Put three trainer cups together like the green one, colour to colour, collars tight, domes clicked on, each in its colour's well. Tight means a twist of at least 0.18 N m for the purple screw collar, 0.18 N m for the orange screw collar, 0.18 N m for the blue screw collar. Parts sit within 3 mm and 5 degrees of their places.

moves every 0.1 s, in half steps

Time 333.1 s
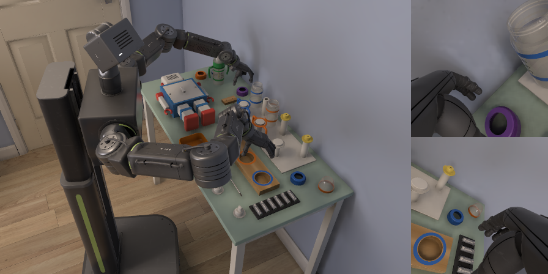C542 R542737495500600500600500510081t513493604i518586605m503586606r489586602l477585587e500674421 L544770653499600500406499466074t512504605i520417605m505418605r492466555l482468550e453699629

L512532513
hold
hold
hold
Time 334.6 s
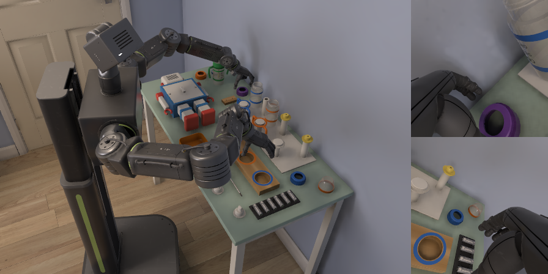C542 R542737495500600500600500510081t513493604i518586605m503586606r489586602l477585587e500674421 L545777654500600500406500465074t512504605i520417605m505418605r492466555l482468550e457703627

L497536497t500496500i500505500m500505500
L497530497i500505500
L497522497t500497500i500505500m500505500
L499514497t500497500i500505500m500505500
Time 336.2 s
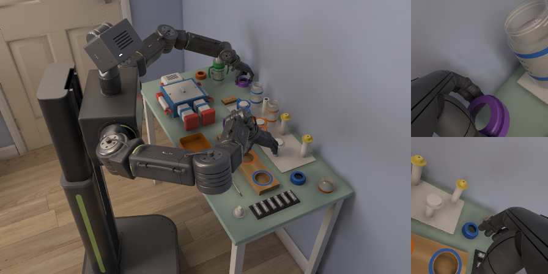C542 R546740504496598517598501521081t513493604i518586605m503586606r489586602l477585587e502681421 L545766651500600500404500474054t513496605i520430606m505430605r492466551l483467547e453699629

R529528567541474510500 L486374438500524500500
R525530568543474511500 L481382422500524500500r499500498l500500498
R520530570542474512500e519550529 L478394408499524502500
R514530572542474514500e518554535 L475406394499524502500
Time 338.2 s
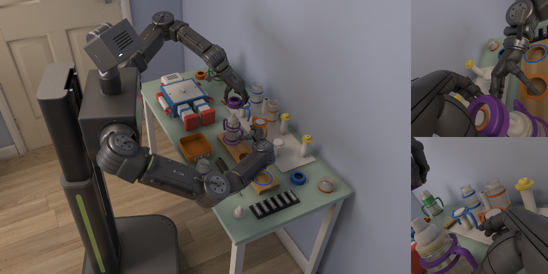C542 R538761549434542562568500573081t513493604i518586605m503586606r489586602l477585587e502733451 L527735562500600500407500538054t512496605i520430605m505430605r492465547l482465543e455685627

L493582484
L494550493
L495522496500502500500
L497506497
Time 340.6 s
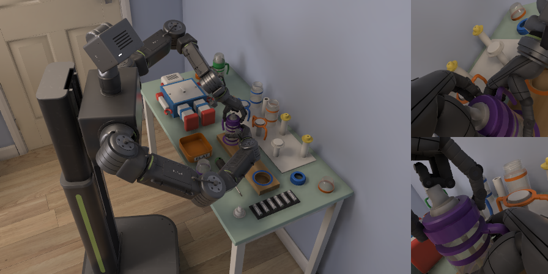C542 R527769560434542562568500573058t513505605i518575606m503575606r490575602l477577591e498739455 L527753560499600499401499486052t510495604i520431605m505430605r492464547l481465543e467691621

Rt500499500i500496500m500495500r500495500l500493501 L499502497503362499500e609380371
Ri500496500m500495500r500495500l500494500 L499500504505398498500t508471496e578396389
Ri500496500m500495500r500495500l500495500 L500498506505440498500t512471496m499515497
Ri500496500m500499500r500495500l500495500
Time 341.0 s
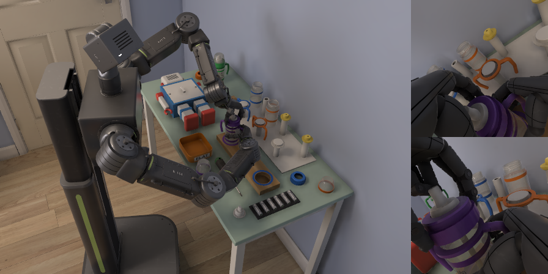C542 R527769560434542562568500573055t512503604i518570606m503571606r490569602l477569592e498739455 L527753560500600500426500432052t507496604i520431605m506430605r492464547l481465543e480675605

Ri500501500r500496500l500498500 L499500504t512471496
Rt501512500i500496500m500496499r500499500
Rt501523498i499491499m500493498r500498499
Rt502529496i499486498m500491498r500496499
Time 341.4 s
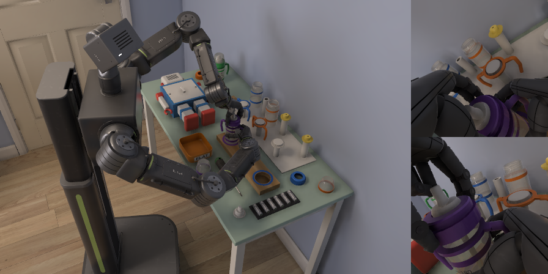C542 R527769560434542562568500573052t513505604i518569606m504570606r490569602l477566592e498739455 L527753561500600500429500429052t512496604i520431605m505431605r492464547l481465543e480674604

hold
Rt502528496i500485498m500488498l500498500 L500502500501504498500t506473497i499513499m500512498e500492496
L500502500500540500500t506476498i499511499m500510499e481486516
L499502497500584500500t505479498i499510499m500508499
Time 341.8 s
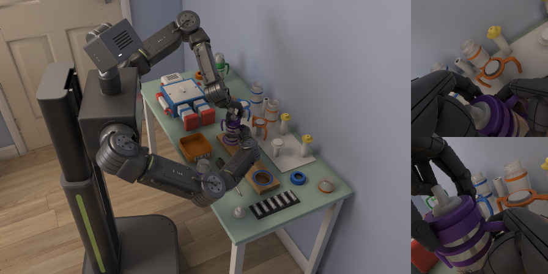C542 R527769560434542562568500573051t513506605i518569605m503570606r489569602l477565592e498739455 L527753561500600500425500434053t514497605i520431605m505431605r492464547l481465543e479673604

Rt501528495m500489498 L497502497500616500500t503481499i499509499m500507499e427530587
L497502497501632498500t499483499m500506499e411572605
L496502499501638498500i499509499e407588599
L496502499501638498500t499485500i500509500e419574575
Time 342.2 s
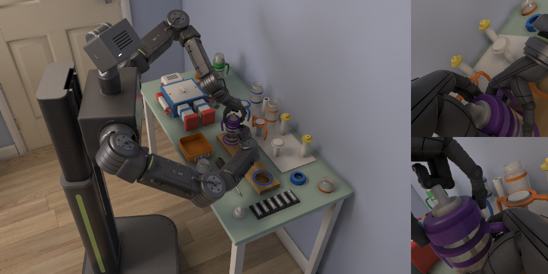C542 R526769560434542562569500573051t513506604i518568605m503570605r489568602l477565592e498739455 L527753560498600500400498495053t515496604i519430605m505431605r492464547l481465543e467680619

L497502501499634497500i500508500e437548550
L498502499497626497500t499486500m501506500
L500502500497620497500
L500502500497616497500
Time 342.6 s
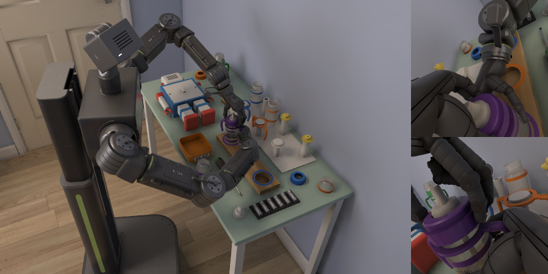C542 R526769560434542562569500573051t513506604i518568606m503570605r489568602l477565592e498739455 L526754560498600502423498563053t514495605i520429605m505429605r492464547l481465543e460686625

L500502500497618497500t499488499m500508499e526528489
L501502498496624499500i499510499
L499502497496632500500t498489499
L497502497497638501500e576536450
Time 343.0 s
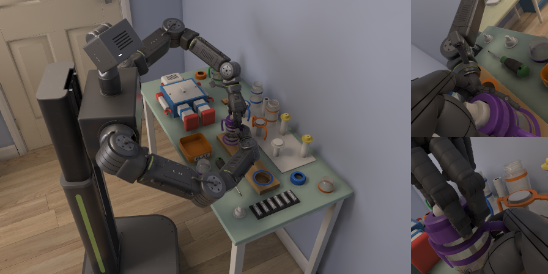C542 R526769561434542562569500573051t514507604i518569606m503570606r489568602l477565592e499739455 L527754560500600502479498598053t514495604i520429605m505429605r492464547l481465543e465691622

L497500497497628501500t498493500i500506500m500505500
L497500497497592501500t500498500i500501500m500501500
L496500499497552501500t501500500i500499500m500499500
Rt499528496 Lt501501500i500498500m500499500
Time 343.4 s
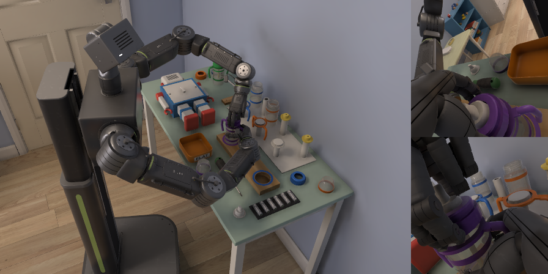C542 R527769560434542562569500573051t514507604i518569606m503570606r489568602l477565592e499739455 L527754560500600500535500594056t514496604i520427605m505428605r492464547l481465543e474694616

Lt501502500i500498500m500498500
Lt501503500i500498500m500498500
Lt500506500i500494500m500492500r500500501l500500501
Lt499506500i500492500m501490500r500502505l501502504
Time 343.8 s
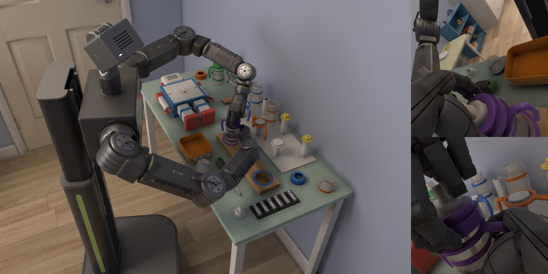C542 R527769560434542562569500573051t513506605i518569606m503570606r489568602l477565592e499739455 L526754560500600500538500592063t515499604i520424605m505424605r492464548l481465543e475694615

Li500494500m501492500r500501503l500501503
L499498497500492500500t499502500m500498500r500503504l501502504
L499498497500454500500r500502503l500501503e477490519
L499498497502412501500t499500500m500501500l500501503
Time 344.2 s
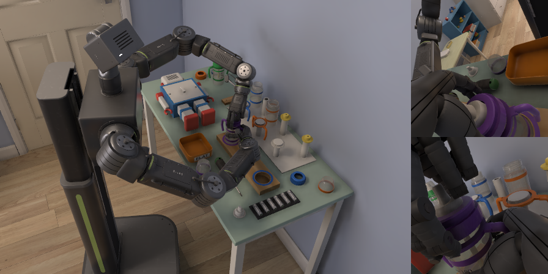C542 R527769560434542562569500573051t513506605i518569606m503570606r489568602l477565592e499739455 L527754560500600500532500595074t513504604i520418605m505417605r492467553l482467548e474694616

Rt499528495m501489498 L498498499500380500500r500500502
L498496499501368498500e430468546
L499496497499370497500r500499502l501500501
L500494496497378497500
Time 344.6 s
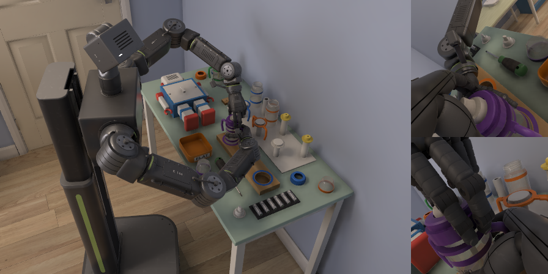C542 R527769560434542562569500573051t513506605i518568606m504570606r489568602l477565592e499739455 L527754561499600503464497593073t513504604i520418605m505418605r492467555l482467549e463689623

L498494493496384499500e471476514
L497494492494386498500e483512510
L498494495497382497500
L503494497498374495500
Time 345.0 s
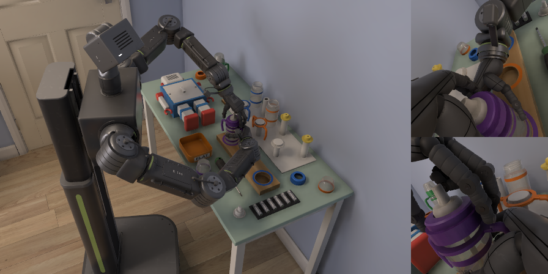C542 R527769560434542562569500573051t513506605i518568606m504570606r489568602l477565592e499739455 L526754560498600501415497552073t513504604i520418605m505418605r492466556l482467550e459688625

L506492500498366493500t500495500i500506500m500504500
L505492498498360493500t500494500m500505500e572500453
L503492497500360496500t500494500i500506500m500505500e594466425
L501494496501360498500t500495500i500506500m500505500e604414395
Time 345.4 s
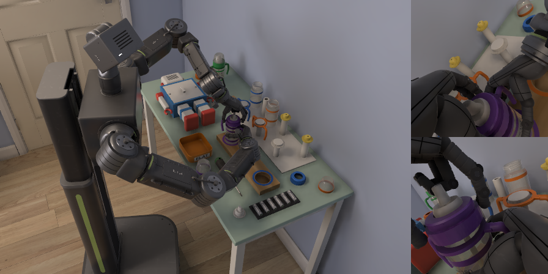C542 R527769560434542562569500573051t513506605i518568606m504570606r489568602l477565592e498739455 L527754560499600499402498479062t513498604i520424605m505422605r492466556l482467550e468688620

L500494500503376497500t500494500i500506500m500505500e593386378
L500494504505412498500t500495500i500506500m500505500e563404400
Lt500499500i500501500m500505500
Lm500502500e514464465
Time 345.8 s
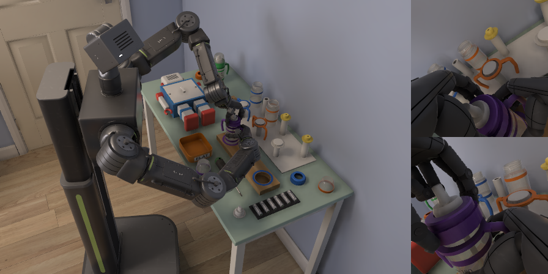C542 R527769560434542562568500573051t513507605i518569606m504570606r489569602l477565592e499739455 L527753560500600499427499431056t513496604i521428605m505427605r492466556l482467550e480674605

Lt500493500i499502500r500500499
Lt500488500i499505500m500502499r500500498l500500498e505478481
L499496497502514501500t500484499i499507500m500504499r500500497
L499498497502556501500
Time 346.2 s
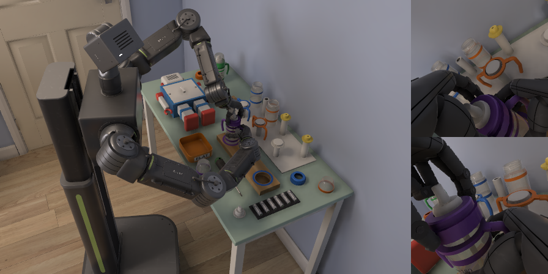C542 R527769560434542562568500573051t513507605i518569606m504570606r489569602l477565592e499738455 L527753561500600500428500430054t513495604i520428605m505428605r492466554l482467549e480670602

L499498497500598500500m500505499r500500498l501500498e441528578
L496498499500626500500i500507500r500500498e415566613
L496498500499636497500r500500498l501500498e402596618
L497498501499638497500r500500498l500500498e405584598
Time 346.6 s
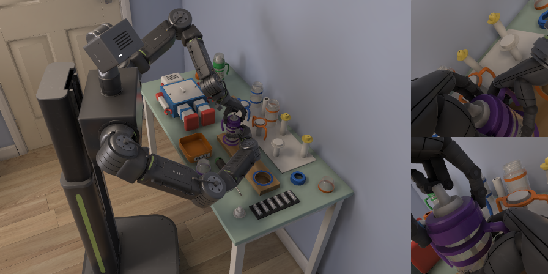C542 R527769560434542562569500573051t513506604i518568606m504570606r489569602l477565592e499739455 L527753560498600500401498483054t513494604i520428605m505427605r492466551l483467547e470678616

L497498503499636497500e422564568
L497498501499630497500i499508500r500500498l500500498
L500498500497624497500
L502496501497618497500
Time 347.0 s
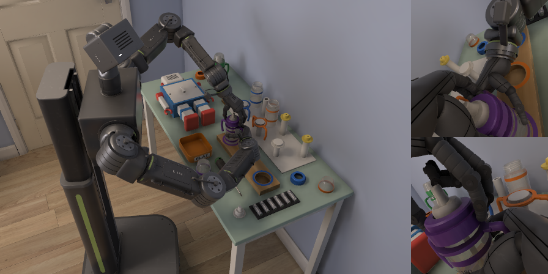C542 R526769560434542562569500573051t513506604i518568606m504570606r489569602l477565592e499739455 L526754560498600501416497554054t513493604i520427605m505427605r492466549l483467544e460685625

L504496500497614497500t500488500i499509500m500507500r499499499l500499499
L503496499497618497500e534534485
L499496497496628499500
L497498497496634499500
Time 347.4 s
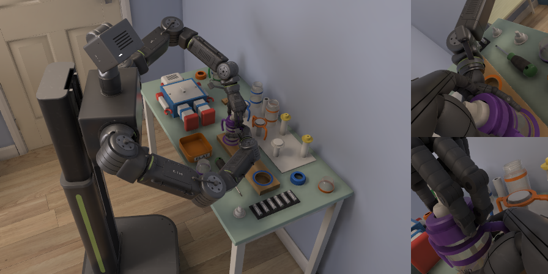C542 R527769561434542562569500573051t513507604i518569606m504570606r489569602l477565592e499739455 L527754561500600502467498594054t514493605i520427605m505426605r491466548l482466544e463689623

Rt498528495i499485497r501495500 L498498495496638500500t498489499r500499499l500499499e577530447
L498498495496618500500t499494500i500505500m500504500
L497496497497580501500t501500500i501500500m500501500r500501500l500501500
Lt501501500i500499500m500499500r500501501l500501501
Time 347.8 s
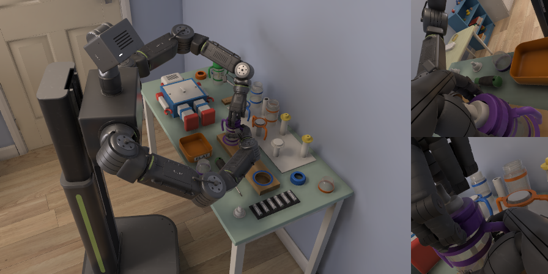C542 R527769560434542562569500573051t512506604i518569605m504570606r490569602l477565592e499738455 L527754560500600500532500595055t513494605i521426605m505426605r492465548l482466543e474693616

Lt501501500i500498500m500498500
Lt500502500i500498500m500498500
Lt500503500i500497500m500497500
Lt499508500i500493500m500493500r500500502l500500501
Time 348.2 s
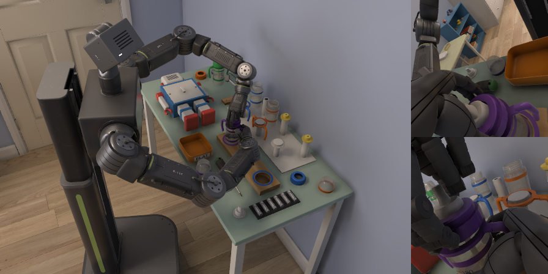C542 R527769560434542562569500573051t512506604i518568605m504570606r490569602l477565592e499738455 L526753560500600500538500592061t514497605i521423605m505422605r492466549l482466544e475693615

Li499494500m500494500r500501502l501501503
Lm500497500r500500504
L499498497500480500500l501502503
L499500497500440500500r500500502l500500503e465494529
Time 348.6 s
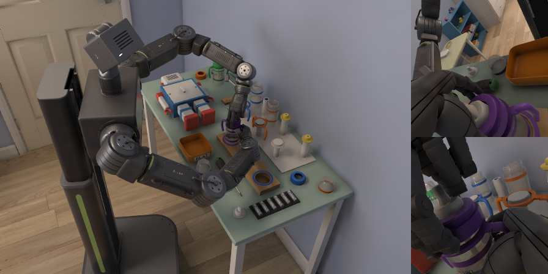C542 R527769560434542562569500573051t512506604i518568605m504570606r490569602l477565592e499738455 L527753560500600500533500594072t513503605i520418605m505418605r492466553l482468547e474693615

L499500497500400500500r500500502
L498498499500376500500l500499502e431472548
L498496499498370499500r500500502
Rt500528495i499485498 L499496497499374497500
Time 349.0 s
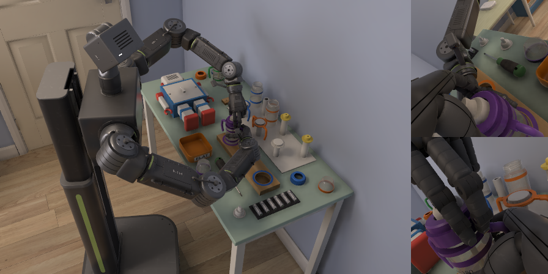C542 R527769560434542562569500573051t512506604i518568605m504570606r490569602l477565592e499739455 L527754561499600502467498594072t513503605i520418605m505418605r492466555l482467550e465690622

L498496495497382497500
L497496492496388499500e473480513
L497496492496388499500e484522513
L500494496497382497500
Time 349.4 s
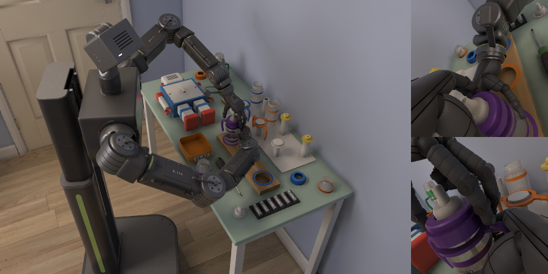C542 R527769560434542562568500573051t512506604i518568605m504570606r490569602l477565592e499739455 L526754560498600501418497556072t513503605i520418605m505418605r492467555l482467550e459686625

L503494499498372495500
Rt501528495 L506492500498364493500t500497500i500505500m500505500
L505494498500360494500e575498452
L503496497500360496500t500497500i500505500m500505500e594462425
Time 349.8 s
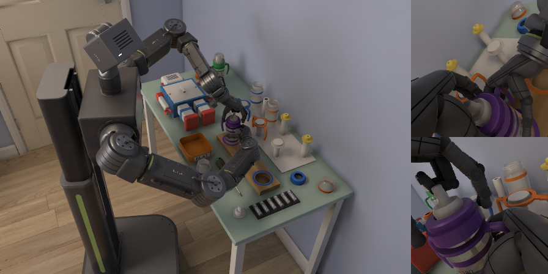C542 R527769560434542562569500573051t512506604i518568605m504570606r490569602l477565592e499739455 L526754560498600499401498485065t513500605i520422605m505422605r492467555l482467550e465690622

L500498496501360498500t499497500i500505500m500505500e607406387
L500496500503382497500t499497500i500505500m500505500e590386381
L500494504505420498500i500505500m500505500
Lt500497500i500505500m500499500
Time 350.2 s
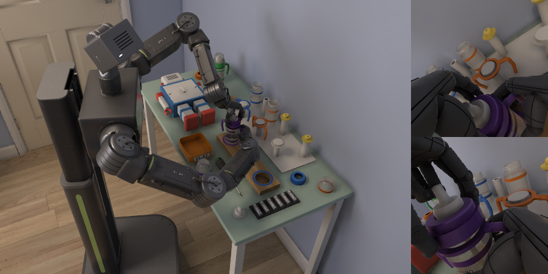C542 R527769560434542562568500573051t512506604i518568605m504570606r490569602l477565592e499739455 L527754560500600499427499432057t512498605i520428605m505427605r492467555l482467550e479676606

L498494506504484500500i500505500m500498500
Lt500501500i500501500m500501500
Lt501496500i500502500m500505499
L499498497502522501500t501490500i499504500m500507499r500500498l500500498e492496510
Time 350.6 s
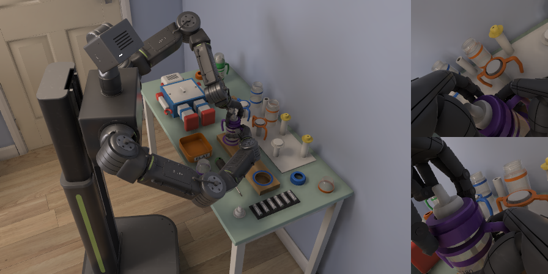C542 R527769560434542562568500573051t512506604i518568605m504570606r490569602l477565592e499739455 L527753561500600500429500430056t513498605i520429605m505429605r492467555l482467550e480674604

L499498497500566500500t501487500i499505500m500506499e464492537
Rt502528495m500489498 L499500497500604500500t500489500r500500497l501500498e436516574
L496500499500628500500t499488500i500507500m500506500l501499498e412556603
L496500499500636500500r500500498e406578603
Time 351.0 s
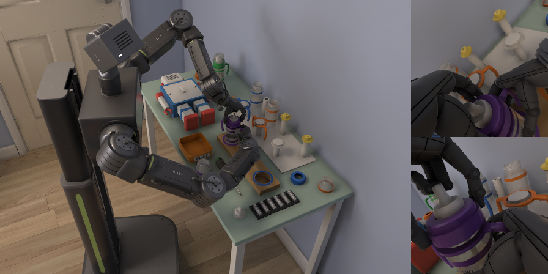C542 R527769560434542562569500573051t512506604i518568605m504570606r490569602l477565592e499739455 L527754560499600500403499477054t513496605i520429605m505429605r492466552l483466547e472676613

L497500501501638498500r500500498l500500498e411568583
L497500501499636497500e431544555
L498498499499628497500m500507499r500500498l500500498
L498498499497622497500e479516515
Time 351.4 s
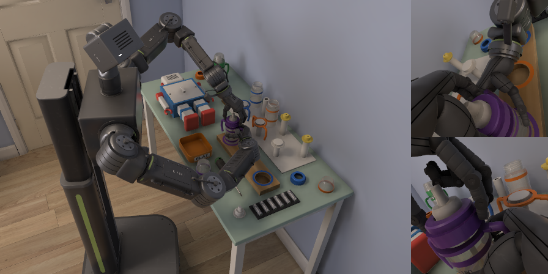C542 R526769560434542562569500573051t513506604i518568605m504570605r490568602l477565592e498739455 L526754560498600502414498550054t512495605i520428605m505429605r492467550l482466545e460684624

L500498500497618497500
L500498500496618499500i499509500r500499498l500499498
L501498498496624499500
L499498497496632500500
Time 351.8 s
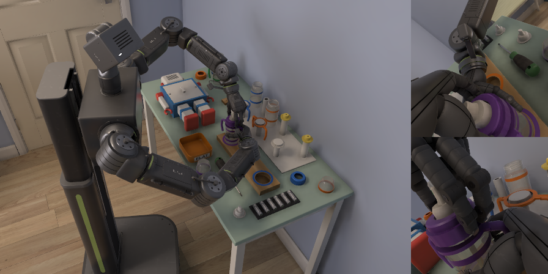C542 R526769561434542562569500573051t513506604i518568605m504570605r490568602l477565592e498739455 L527754561500600502463498593054t513495605i520428606m505429605r492466548l482465543e461689624

L497500497496636500500e571538455
L495500496497636501500t499492500i499508500m500506500r500499500
L495498496497606501500t500497500i500503500m500503500
L497498497499566502500t500501500i500499500m501500500r500501500
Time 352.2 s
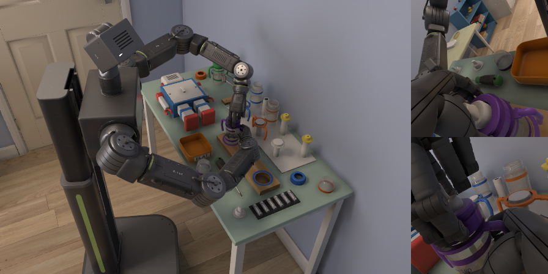C542 R527769561434542562569500573051t514506604i518568605m504570605r490568602l477565592e498739455 L527754560501600500530500595055t512495605i520428606m505428605r492465548l482465543e472694617

L497498497499532502500m500499500r500501500
Rt499528496 Lt501502500i500498500m500498500
Lt501502500i500498500m500498500
Lt500505500i500495500m500495500l500500501
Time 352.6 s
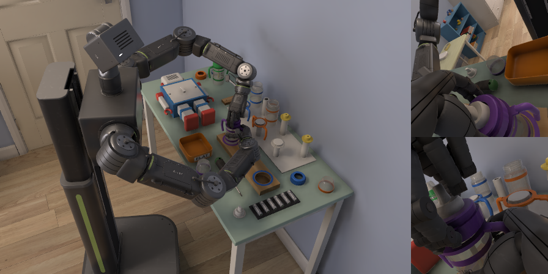C542 R527769560434542562569500573051t513506604i518568605m504570605r490568602l477565592e499739455 L527754560500600500538500592060t513498605i520425606m505425605r492466548l482465543e475695615

Lt500506500i500493500m500490500r500500503l500501503
L498500499m500492500r500501503
L498500499500492500500m500496500r500500506l500501504
L498500499500456500500e477490519
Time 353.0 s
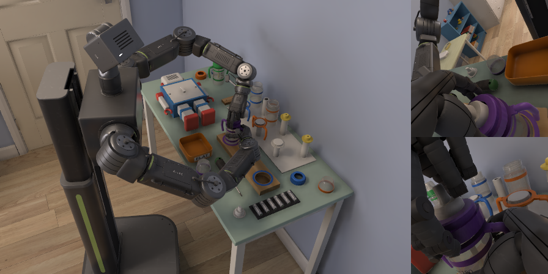C542 R527769560434542562569500573051t513506604i518568605m504570605r490568602l477565592e499739455 L527754560500600500536500593073t513503605i520419606m505417605r492467552l482467547e475695615

L499498497500416500500l501501503
L498498499501384498500r500500502l501500503
L498496499501370498500l500500501
L499496497498370499500l500500501e441464535
